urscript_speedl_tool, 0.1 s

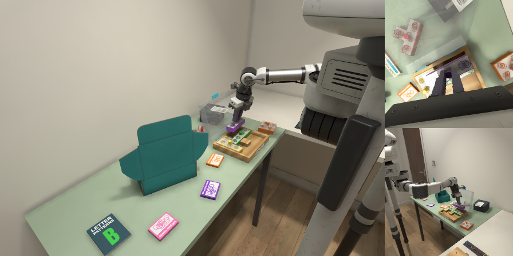R 203 484 919, -12 98 17, 81 -1 59, 14. Base. Camera 599, -1 50 87, 100 2 0

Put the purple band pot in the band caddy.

speedl(in_tool([-0.015, 0.006, 0.068, 0.00, 0.00, 0.00]), a=5)
rq_move(255)
set_base([0.000, 0.000, 0.00])
